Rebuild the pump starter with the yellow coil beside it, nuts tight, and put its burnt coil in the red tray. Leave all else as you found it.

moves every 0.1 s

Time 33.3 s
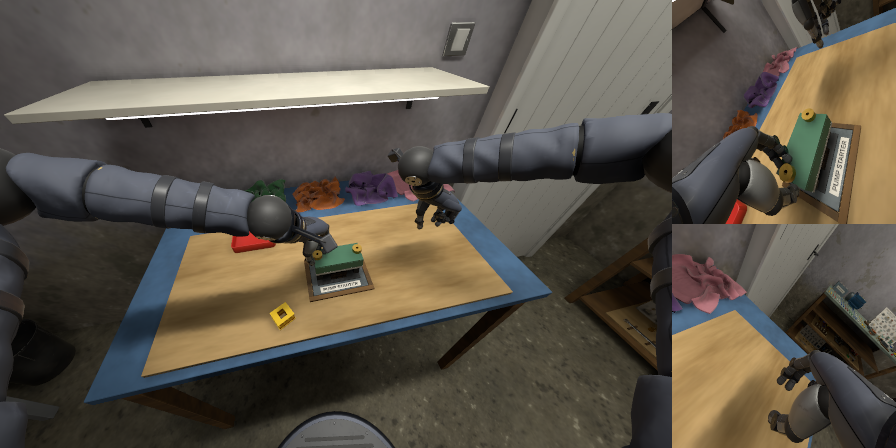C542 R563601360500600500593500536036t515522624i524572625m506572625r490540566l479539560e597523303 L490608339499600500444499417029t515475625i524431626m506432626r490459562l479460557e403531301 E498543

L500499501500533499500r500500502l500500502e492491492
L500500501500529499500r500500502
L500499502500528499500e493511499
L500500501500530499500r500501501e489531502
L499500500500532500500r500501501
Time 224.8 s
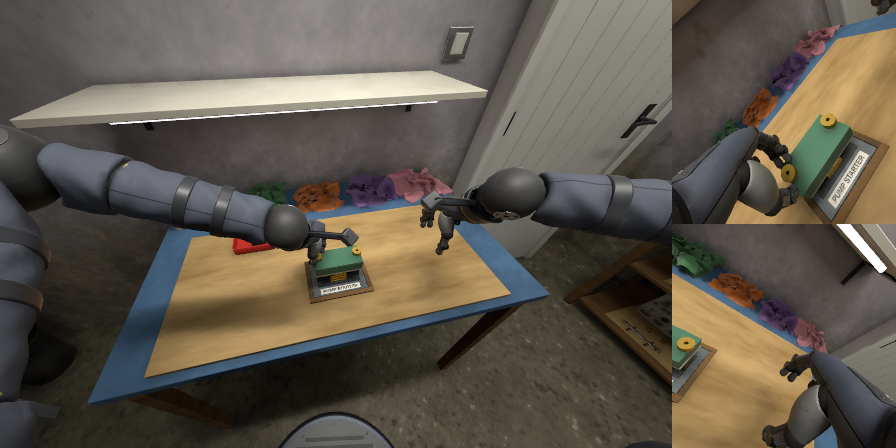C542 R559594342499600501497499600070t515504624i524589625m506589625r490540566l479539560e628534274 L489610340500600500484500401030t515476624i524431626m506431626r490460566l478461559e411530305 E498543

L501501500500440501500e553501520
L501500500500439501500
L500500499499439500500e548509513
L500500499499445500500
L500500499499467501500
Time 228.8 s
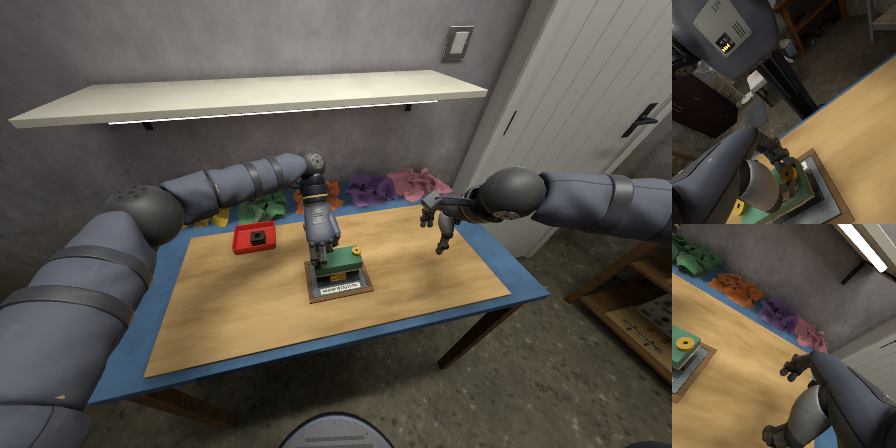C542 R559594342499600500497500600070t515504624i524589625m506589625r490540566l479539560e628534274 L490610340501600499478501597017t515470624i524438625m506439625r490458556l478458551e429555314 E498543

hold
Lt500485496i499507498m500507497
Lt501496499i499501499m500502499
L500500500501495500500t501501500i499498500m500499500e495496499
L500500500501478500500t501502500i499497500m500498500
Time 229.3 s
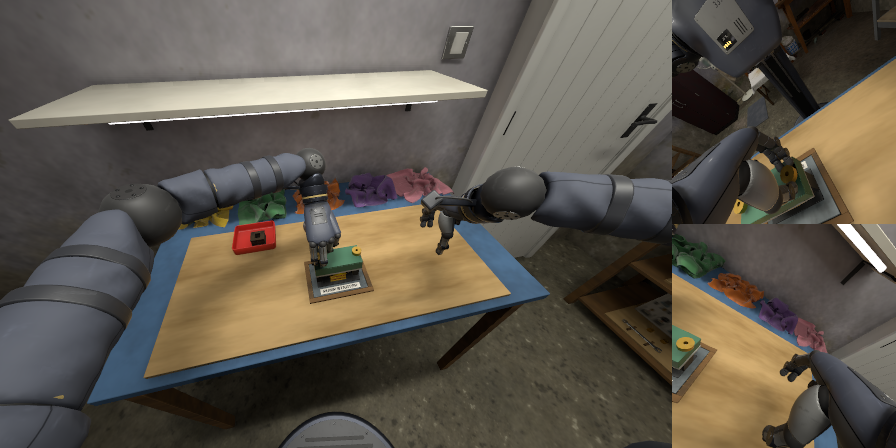C542 R559594342499600501497499600070t515504624i524589625m506589625r490540566l479539560e628534274 L489610340500600500475500597019t515472624i524437625m506437625r490458556l478458551e429554314 E498543

L499500500500461500500t501503500i500497500m500497500e463499490
L498500500500448500500t501503500i500496500m500496500
L498500500500442500500i500497500e447495480
L499499499500441500500t500501500i500498500m500497500r500500503l501502502
L500499500500443500500i500499500r500501504l500501503e460482478
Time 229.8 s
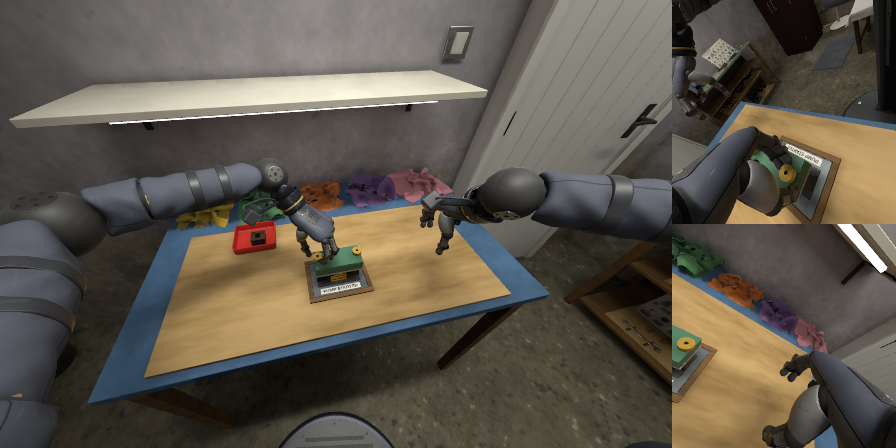C542 R559594342499600500497500600070t515504624i524589625m506589625r490540566l479539560e628534274 L489610340499600500404499529028t515475624i524432625m506432625r490458558l478459552e406552306 E498543

L501499500500452499500i500499500r500500505l501502505e472475482
L501499499501461499500r500500504l500501503e484470487
L500500500501465499500r500500503l501502503
L500501500500467500500r500500502l501501503
L500500499500469500500r500500502e503474496
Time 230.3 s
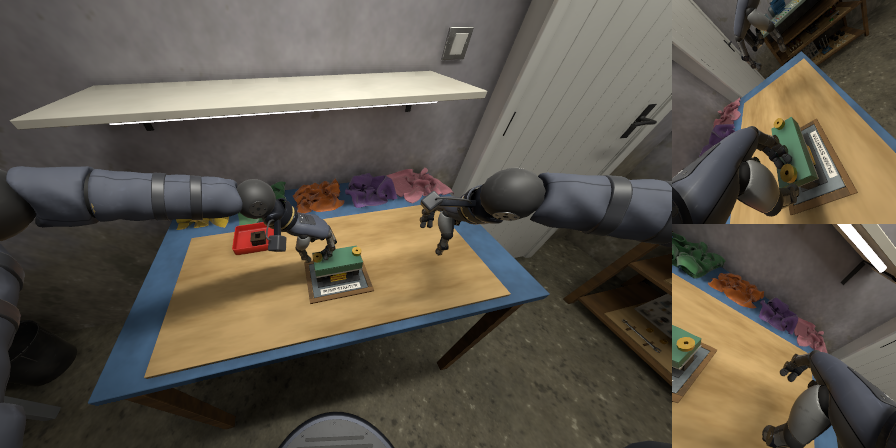C542 R559594342499600500497500600070t515504624i524589625m506589625r490540566l479539560e628535274 L489610340499600500408499460029t515475624i524432625m506432625r490458563l479461558e399537300 E498543

L500499499500471500500
L500500499500471500500r500501501l500500501e503492500
L500500500500469500500r500501501
L500500501500464500500
L501499501500460500500r500501501
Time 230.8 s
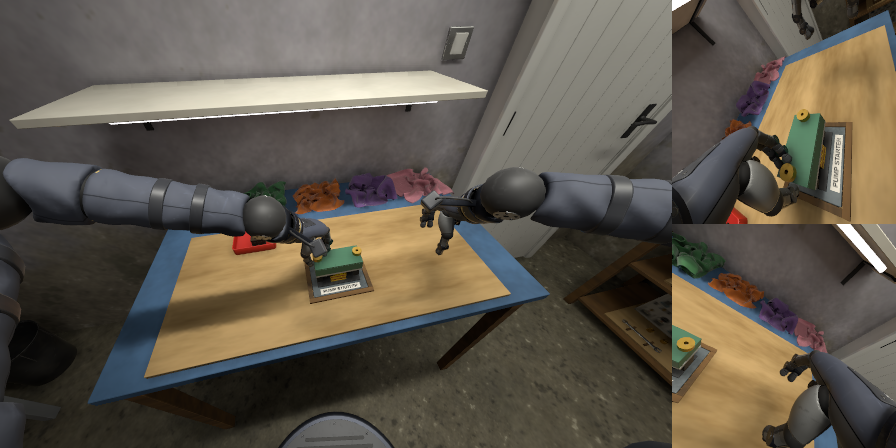C542 R559594342499600501497499600070t515504624i524589625m506589625r490540566l479539560e628534274 L489610339499600500441499419029t515475624i524432625m506432625r490459565l479461559e401534301 E498543

L501499501500455500500e524502515
L501500501500447500500
L501500500500441500500e549501522
L500500500500439501500
L500500500500440501500e553508517
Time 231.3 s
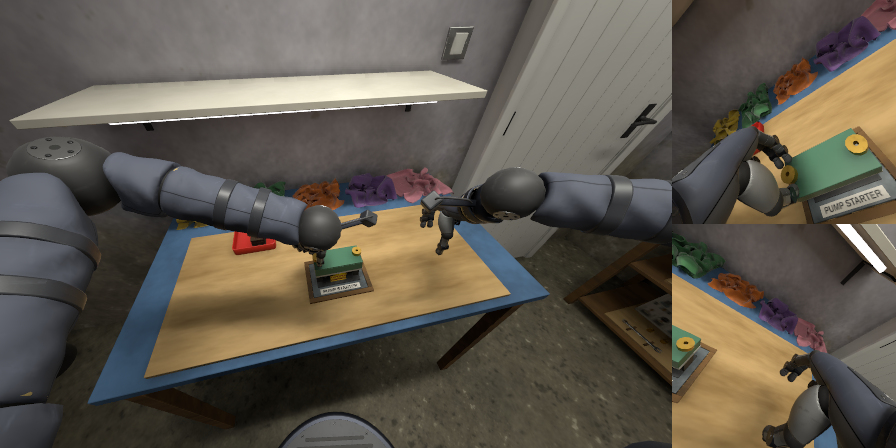C542 R559594342499600501497499600070t515504624i524589625m506589625r490540566l479539560e628534274 L489610340501600500535500406029t515475624i524432625m506432625r490460566l479461559e421536310 E498543

L500501499500440501500
L500501499499451501500e535510508
L500500499499474501500
hold
L499500499500499500500
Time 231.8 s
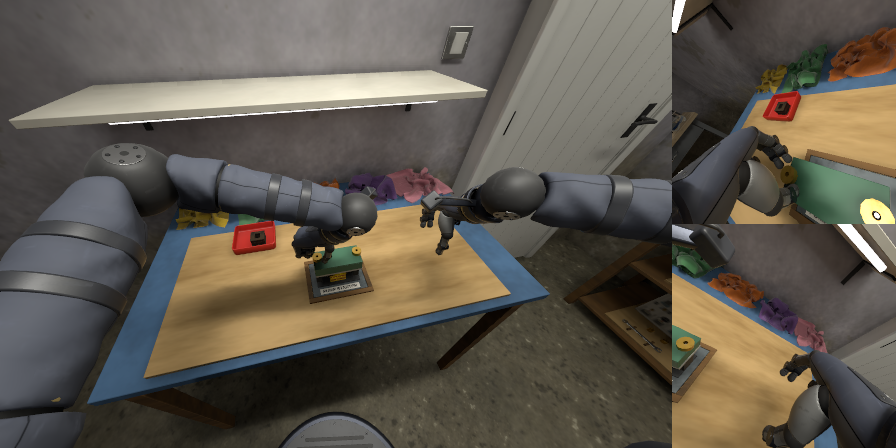C542 R559594342499600500497499600070t515504624i524589625m506589625r490540566l479539560e628534274 L489610340500600500586500448029t515475624i524432625m506432625r490460566l479461559e436539314 E498543

hold
hold
hold
Lt500497500i500503500m500504500
Lt500495500i500505500m500505500
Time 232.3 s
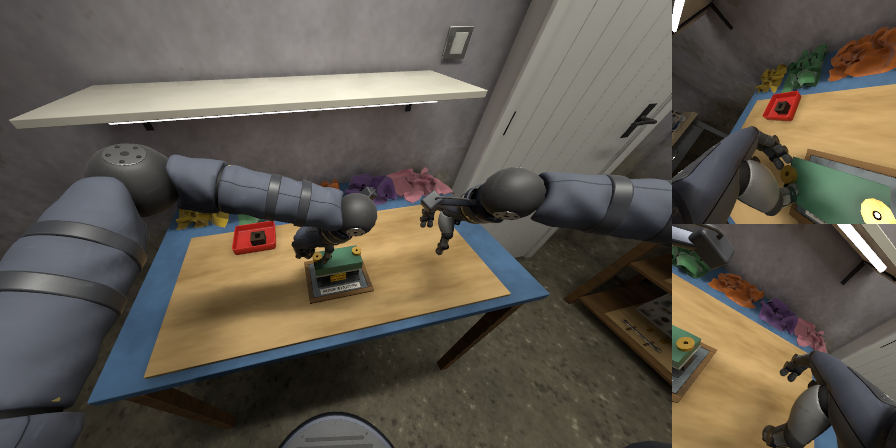C542 R559594342499600501497499600070t515504624i524589625m506589625r490540566l479539560e628534274 L489610340500600500586500448025t515474624i524433625m506434625r490460566l479461559e436539314 E498543

L500499500500501500500m500505500
Lt500499500i500505500m500505500
L500500500500501500500t500501500i500505500m500505500
L500500500500505500500t500499500i500501500m500501500
L500500500500523500500t500490498i499503499m500503498r500500499
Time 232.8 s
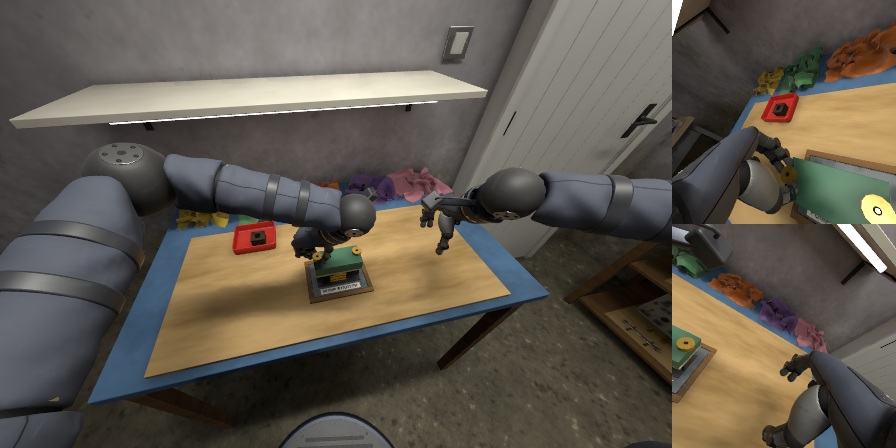C542 R559594342499600500497499600070t515504624i524589625m506589625r490540566l479539560e628534274 L489610340500600500581500441020t515473625i524437626m506438626r490460566l479461559e435539314 E498543

L500500500500543500500t501482495i499506497m500506496r500500497l500499498
L500500499500554499500t502478492i498509496m500510495l501500497e459489489
L499500499500558499500t501479493r500500497l501499497
L499500500500559500500i498510497r500500497l501499497e449494481
L500499500500558500500i499511497r500500497
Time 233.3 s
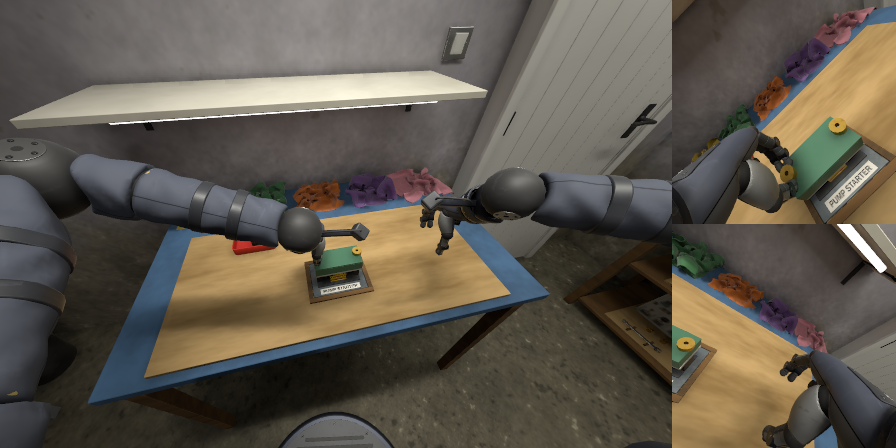C542 R559594342499600500497499600070t515504624i524589625m506589625r490540566l479539560e628534274 L490610340499600500492500400017t517470624i523437625m506438625r490460561l479460555e414535308 E498543

L500499500500555500500m500510496r500500497l500500498e459498479
L499500499500551499500e470493481
L499500499500544499500i498510497r500499497l500500498e484487486
L500500500499535499500
L500500500499529499500
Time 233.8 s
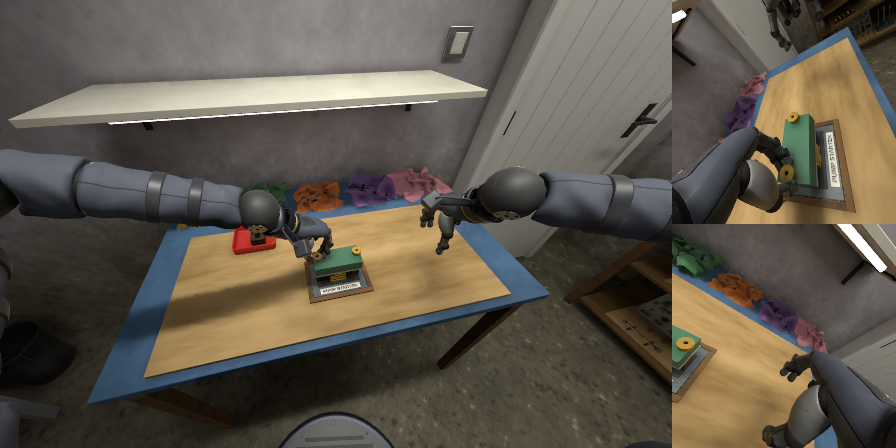C542 R559594342499600500497500600070t515504624i524589625m506589625r490540566l479539560e628534274 L489610340499600500425499434017t516469624i524438625m506438625r490459558l479460552e401530300 E498543

L500499500500528499500t500481494r499499499l500499499e493511499
L500499500500529500500e488531501
L500500500500531500500e490542503
L499500500500532500500r500499499l500499499
L499499500500534500500
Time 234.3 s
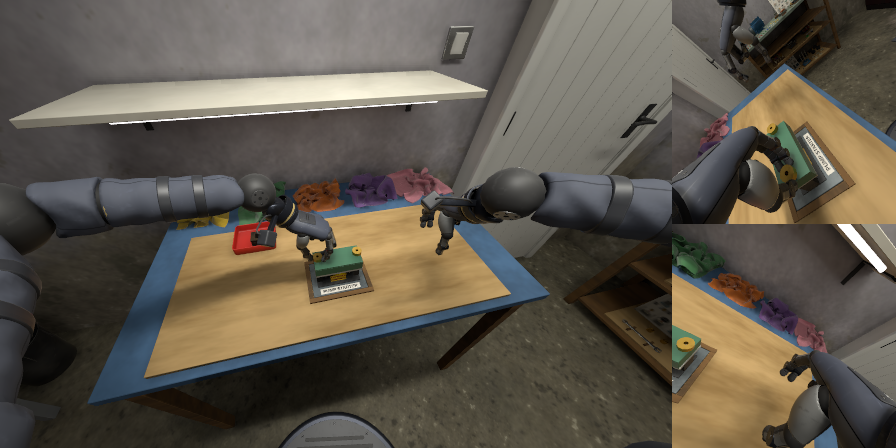C542 R559594342499600501497499600070t515504624i524589625m506589625r490540566l479539560e628534274 L489610340500600500401500488017t516470624i524438625m506438625r490458556l478458551e398545301 E498543

L500500500500540500500
L500500500500548500500e527522518
L500500500500555500500
L500500500501558500500e545508521
L500500499501559500500
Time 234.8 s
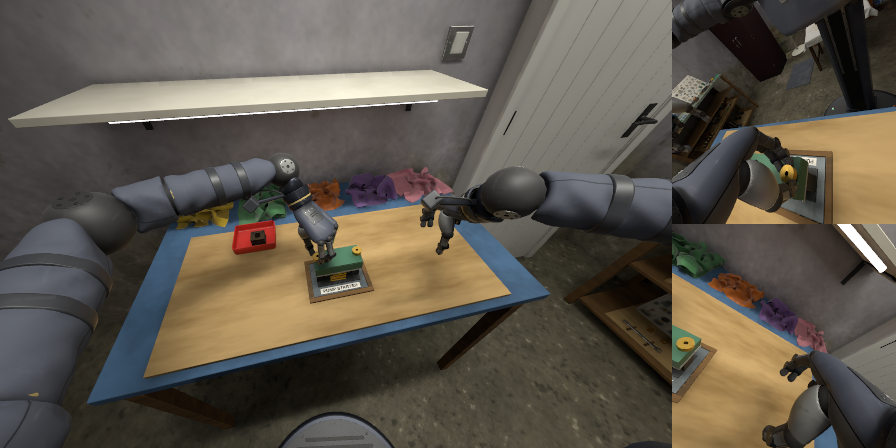C542 R559593342499600501497499600070t515504624i524589625m506589625r490540566l479539560e628534274 L489609340500600500433500574017t516470624i524438625m506438625r490458556l478458551e413554310 E498543

L500500499500559500500e554498517
L500500500500544501500
L500499500500521501500
hold
hold
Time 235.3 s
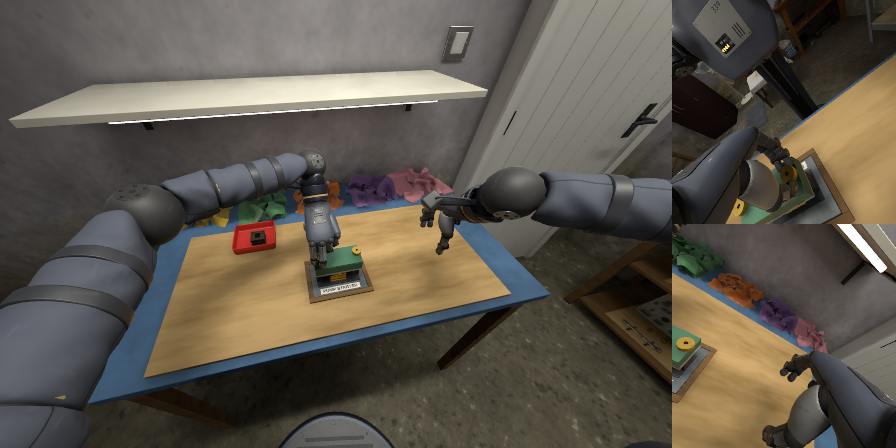C542 R559594342499600500497500600070t515504624i524589625m506589625r490540566l479539560e628534274 L490610340501600499478501598017t516470624i524438625m506438625r490458556l478458551e430555314 E498543

Li498509497r500499500
L499500499501499501500t500491497i499504498m500505498
L499500499501496501500t500501500i501500500m500499500r500501500
L499500500500480500500t500501500i500498500m500498500r500501500
L499500500500462500500t500502500i500497500m500497500e465500491
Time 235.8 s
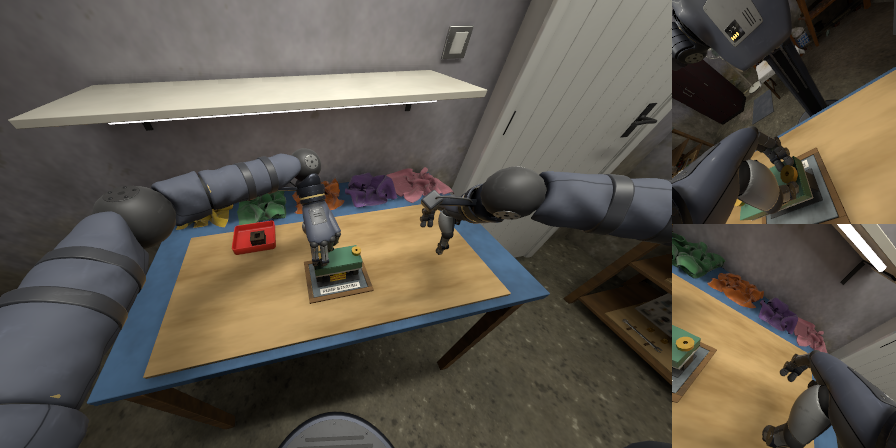C542 R558594342499600501497499600070t515504624i524589625m506589625r490540566l479539560e628534274 L489610340500600500458500591021t516472624i524436625m506436625r490458556l478458551e426555314 E498543

L499500500500449500500t500503500i499496500m500497500
L499499500500443500500t500504500i500495500m500495500r500501502l500501502e449496481
L499499500500441500500t500502500r500501504l500501503
L500499500501443500500i500498500l501502506e457483477
L501500499501451499500r500501506l500501504e470473481
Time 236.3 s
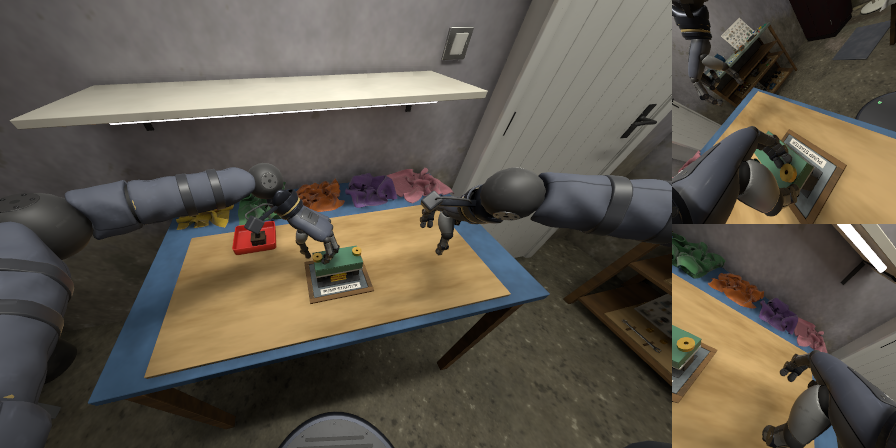C542 R559594342499600500497500600070t515504624i524589625m506589625r490540566l479539560e628535274 L489610340499600500401499512030t516476624i524431625m506431625r490459560l478460555e403551304 E498543

L501499499501460499500t499500500l500500503
L500500500500465499500r500500504l500500502
L500500500500467499500r500500502e501465494
L500500499500470500500r500500502l501500501
L500499499500472500500l501500501e512466498
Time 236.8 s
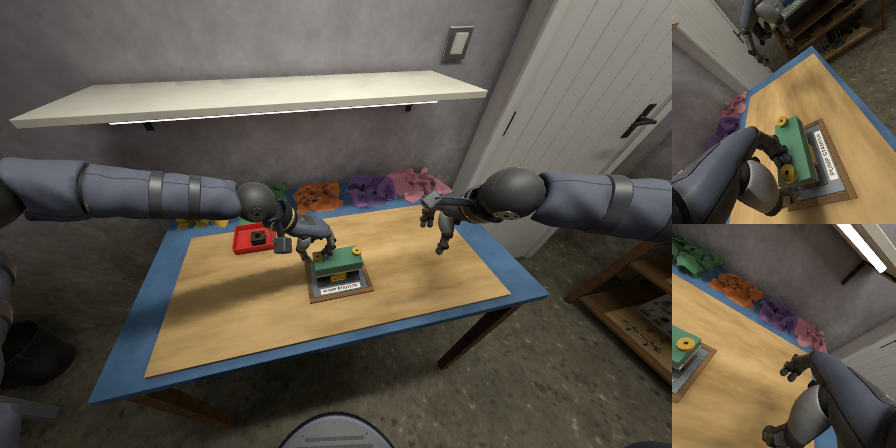C542 R559594342499600501497499600070t515504624i524589625m506589625r490540566l479539560e628534274 L489610340500600500412500452030t515476624i524431625m506431625r490460565l479460558e399534300 E498543

L500500499500472500500
L500500500500471500500l500501501
L500500500500466500500
L500499501500461500500
L501499501500457500500e521504514
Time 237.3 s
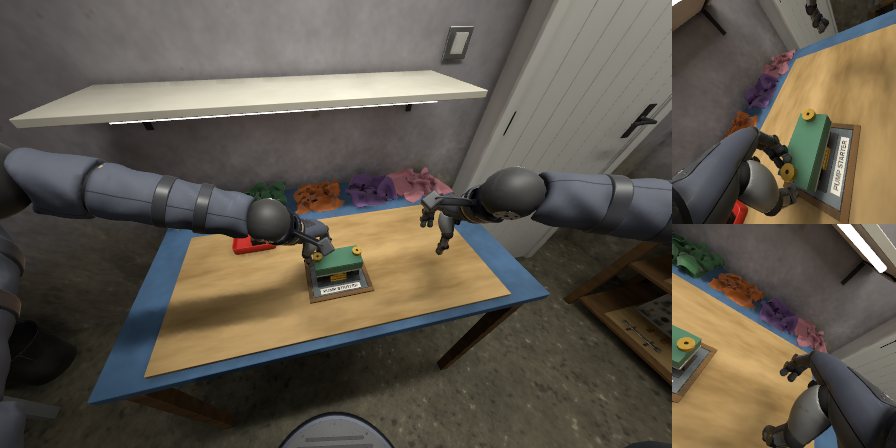C542 R559594342499600501497499600070t515504624i524589625m506589625r490540566l479539560e628534274 L489610340500600500457500410030t515476624i524431625m506431625r490460566l478461559e404530301 E498543

L501500501500450500500
L501500501500443500500e547502521
L501501500500440500500
L500500500500439501500e553505517
L500500499499439501500
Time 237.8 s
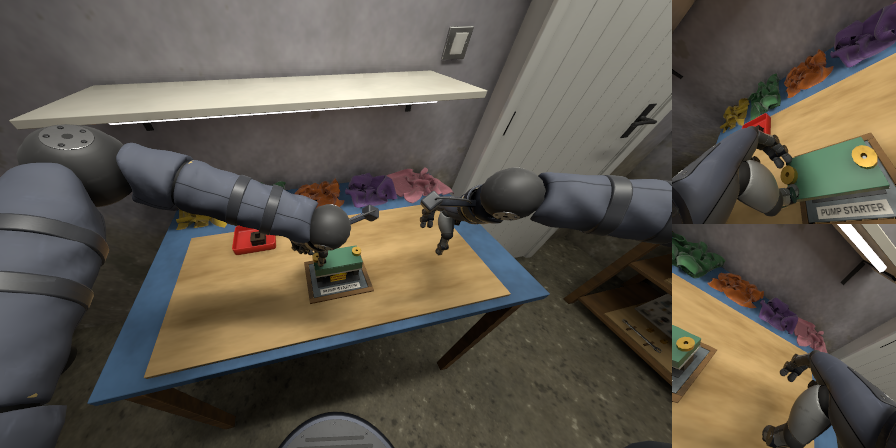C542 R559594342499600500497499600070t515504624i524589625m506589625r490540566l479539560e628534274 L489610340501600500558500419030t515476624i524431625m506431625r490460566l478461559e426532311 E498543

L500500499499445501500
L500500498499467501500e523508505
L500500499
L500500499500498500500
hold
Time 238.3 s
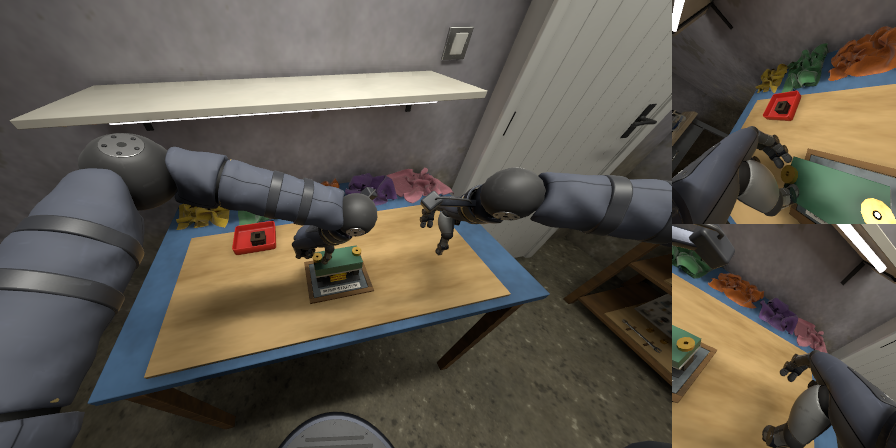C542 R559594342499600501497499600070t515504624i524589625m506589625r490540566l479539560e628534274 L489610340500600500586500449030t515476624i524431625m506431625r490460566l478461559e437536314 E498543

hold
hold
Lt500499500m500501500
Lt500495500i500504500m500505500
L499500500500501500500m500505500
Lt500495500i500504500m500505500
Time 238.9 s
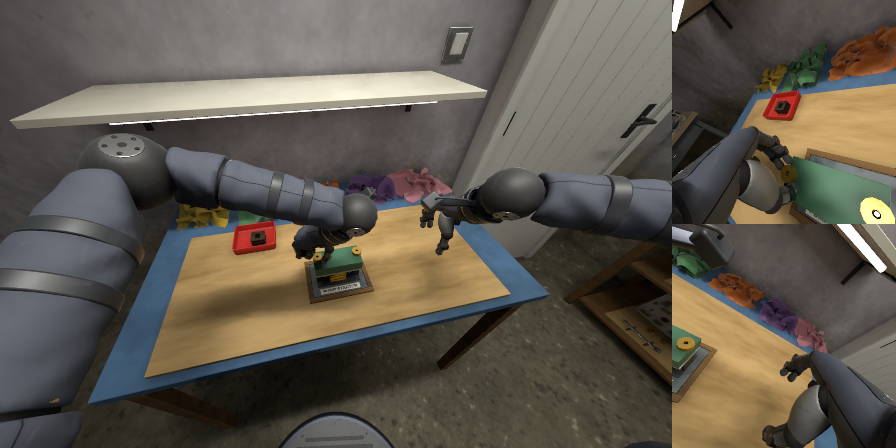C542 R559594342499600501497499600070t515504624i524589625m506589625r490540566l479539560e628534274 L489610340500600500585500448023t515472624i524434625m506435625r490460566l478461559e437536314 E498543

L500500500500501500500t500501500i500504500m500505500
L500500500500501500500t500501500i500504500m500505500
L500500500500505500500t500499500i499500500m500501500
L500500500500523500500t501490498i499502499m500503498r500500499
L500500500500543500500t502481495i499506498m499507497r500500497l501500498e471489493
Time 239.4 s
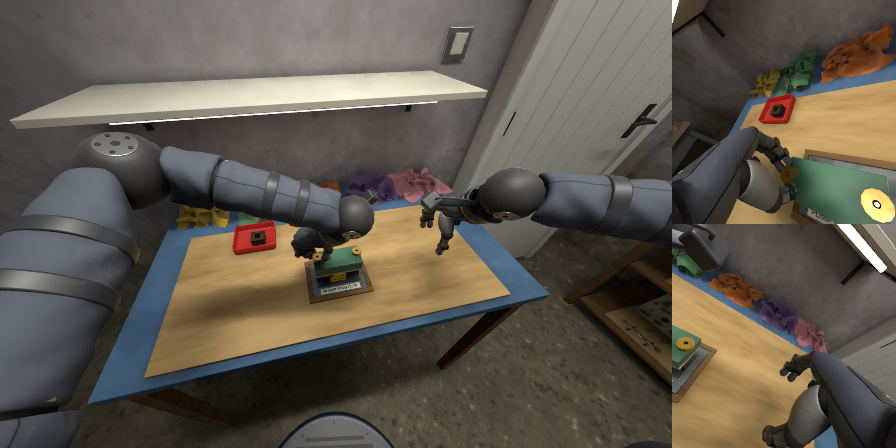C542 R559594342499600500497499600070t515504624i524589625m506589625r490540566l479539560e628534274 L489610340500600500576500436020t515472625i523436625m506438626r490460566l478461559e434535313 E498543

L500500500500554499500t502481494i499508497m499509496
L500500500500558499500t501481494i499509497r500500497l501499497e453491485
L500499500500559500500t501480493i499510497m500510495r500500497
L500499500500558500500r500500497l501500498e452498480
L500499500500555500500r500500497l500500498
